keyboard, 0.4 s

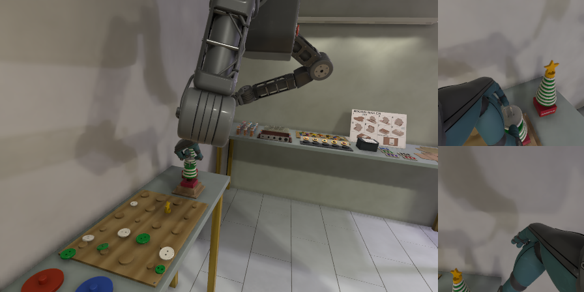R -29 214 1154, -44 79 -42, -86 -24 45, 96, tips 15 -12 123, 21 106 124, 4 106 125, -13 107 122. L -94 347 887, 20 92 33, 95 -11 -30, 24, tips 17 -20 107, 17 -74 107, 6 -44 63, -10 -42 56. Base. Camera 479, 2 30 95, 100 -7 0

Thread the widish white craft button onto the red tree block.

L> f21 s1 x15
